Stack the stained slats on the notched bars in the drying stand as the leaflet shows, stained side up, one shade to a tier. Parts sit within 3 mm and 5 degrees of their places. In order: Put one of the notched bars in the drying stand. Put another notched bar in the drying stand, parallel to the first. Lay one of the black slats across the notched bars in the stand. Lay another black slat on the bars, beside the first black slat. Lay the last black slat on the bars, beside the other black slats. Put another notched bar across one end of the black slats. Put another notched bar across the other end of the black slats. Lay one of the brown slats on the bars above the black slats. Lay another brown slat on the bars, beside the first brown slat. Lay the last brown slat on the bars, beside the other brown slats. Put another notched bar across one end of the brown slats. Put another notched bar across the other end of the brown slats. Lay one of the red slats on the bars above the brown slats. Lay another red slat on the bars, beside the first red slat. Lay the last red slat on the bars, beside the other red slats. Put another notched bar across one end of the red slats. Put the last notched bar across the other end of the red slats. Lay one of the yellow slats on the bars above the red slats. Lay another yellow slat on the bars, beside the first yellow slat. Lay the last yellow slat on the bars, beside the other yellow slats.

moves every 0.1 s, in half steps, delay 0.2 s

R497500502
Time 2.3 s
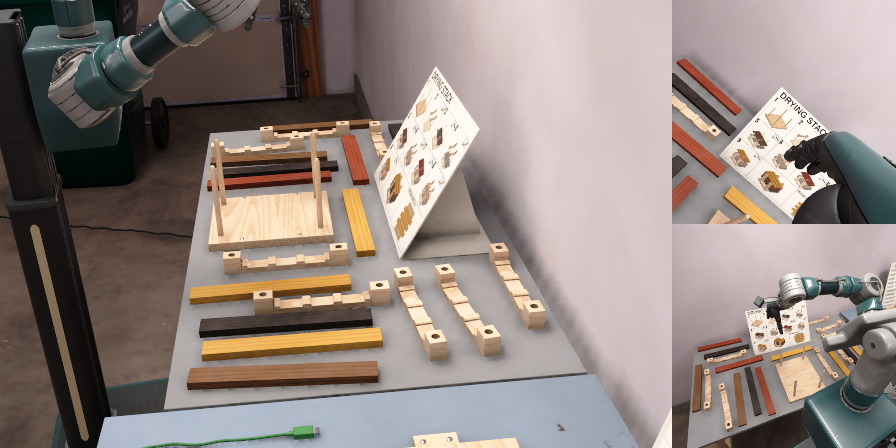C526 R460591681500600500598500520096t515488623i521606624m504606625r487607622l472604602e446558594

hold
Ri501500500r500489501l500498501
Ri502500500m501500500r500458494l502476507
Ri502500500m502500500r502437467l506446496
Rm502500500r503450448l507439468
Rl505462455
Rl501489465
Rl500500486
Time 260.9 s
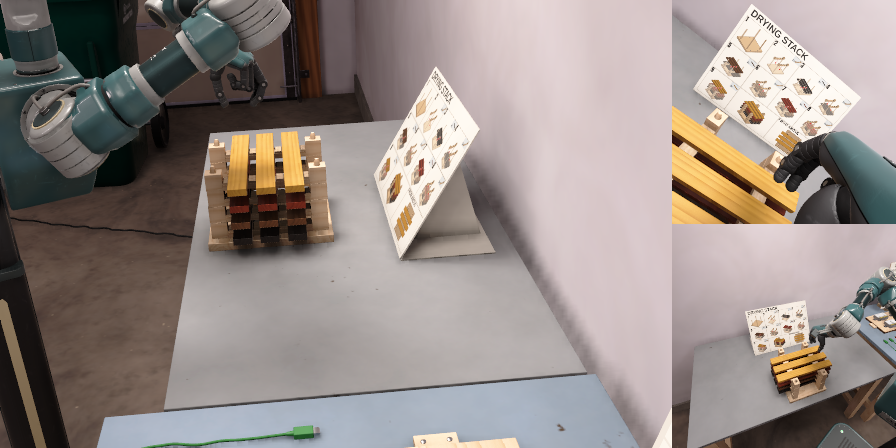C526 R443618638501600502600499509042t515519625i524575625m506575626r490540566l479539559e460560564

done
